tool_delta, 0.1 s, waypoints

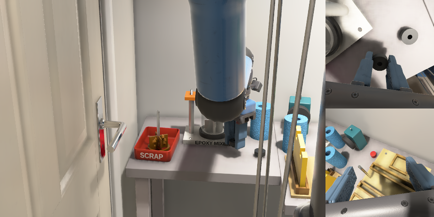R 590 471 1290, -41 63 66, 86 1 52, 94. L 181 630 1285, 0 100 0, 58 0 -81, 28. Base. Camera 666, -1 38 92, 100 1 0

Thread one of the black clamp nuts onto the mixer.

R500499500 L500497405501499476473 B499500500
